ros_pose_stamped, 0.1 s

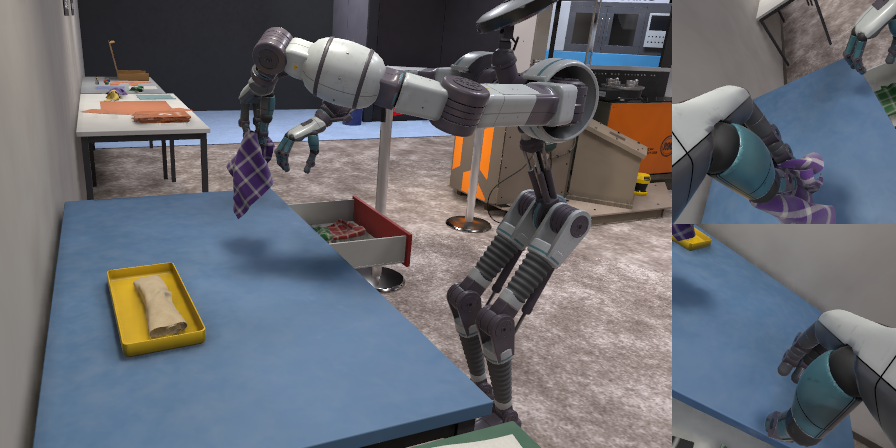R 722 -217 994, 15 0 -99, 99 -1 15, 50, tips 21 23 153, 30 93 154, 6 94 154. L 925 78 1152, -1 0 -100, -26 96 0, 0, tips 20 -43 154, 30 -63 155, 6 -64 154. Base. Camera 1294 1514 1433, -36 -87 -33, -93 37 4
right_pose: {position: {x: 0.7220, y: -0.2169, z: 0.9944}, orientation: {x: 0.707, y: 0.704, z: 0.054, w: 0.050}}
right_gripper: {position: 0.0501}
right_thumb: {thumb_x: 0.0211, thumb_y: 0.0226, thumb_z: 0.1530}
right_index: {index_x: 0.0298, index_y: 0.0928, index_z: 0.1544}
right_middle: {middle_x: 0.0061, middle_y: 0.0935, middle_z: 0.1544}
left_pose: {position: {x: 0.9252, y: 0.0778, z: 1.1516}, orientation: {x: 0.133, y: -0.991, z: 0.002, w: 0.006}}
left_gripper: {position: 0.0000}
left_thumb: {thumb_x: 0.0198, thumb_y: -0.0434, thumb_z: 0.1539}
left_index: {index_x: 0.0303, index_y: -0.0629, index_z: 0.1550}
left_middle: {middle_x: 0.0055, middle_y: -0.0642, middle_z: 0.1539}
base: {forward: 0.0000, left: 0.0000, turn_left: 0.000}

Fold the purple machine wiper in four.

right_pose: {position: {x: 0.7210, y: -0.2161, z: 0.9956}, orientation: {x: 0.707, y: 0.704, z: 0.054, w: 0.050}}
right_gripper: {position: 0.0499}
right_thumb: {thumb_x: 0.0214, thumb_y: 0.0222, thumb_z: 0.1530}
right_middle: {middle_x: 0.0061, middle_y: 0.0936, middle_z: 0.1543}
left_pose: {position: {x: 0.9241, y: 0.0789, z: 1.1529}, orientation: {x: 0.133, y: -0.991, z: 0.002, w: 0.005}}
left_thumb: {thumb_x: 0.0249, thumb_y: -0.0793, thumb_z: 0.1391}
left_index: {index_x: 0.0282, index_y: -0.0399, index_z: 0.1443}
left_middle: {middle_x: 0.0065, middle_y: -0.0543, middle_z: 0.1488}
base: {forward: 0.0000, left: -0.0001, turn_left: 0.000}
